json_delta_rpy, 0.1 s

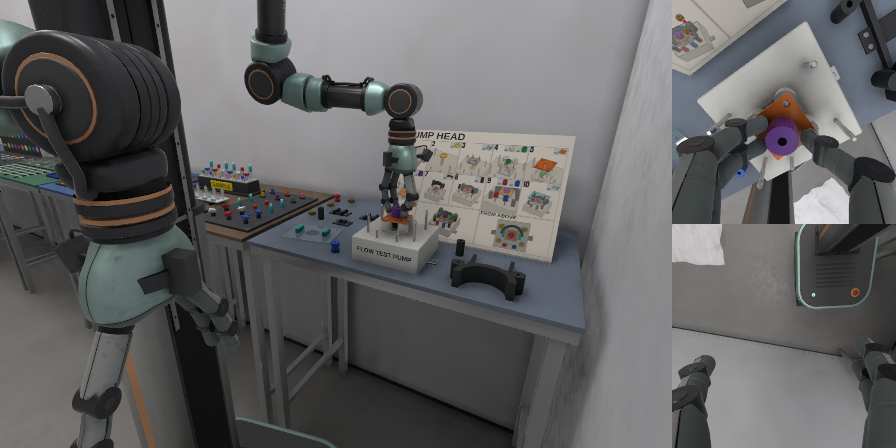R 182 -290 137, 0 0 -100, 0 100 0, 126, tips 0 -75 146, 12 74 147, -12 74 147. L 293 313 117, 0 0 -100, 65 -76 0, 30, tips 0 24 145, 12 -23 147, -12 -23 146. Base. Camera 392 -471 374, -28 89 -35, 95 30 -2

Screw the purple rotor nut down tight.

{"left": {"position": {"x": 0.2, "y": 0.0, "z": -0.6}, "rotation": {"roll": 0.0, "pitch": 0.0, "yaw": 10.0}, "grip": 0.20, "thumb": {"thumb_x": 0.0, "thumb_y": -3.5, "thumb_z": 0.1}, "index": {"index_x": 0.0, "index_y": 4.1, "index_z": 0.1}, "middle": {"middle_x": 0.0, "middle_y": 3.9, "middle_z": 0.1}}}
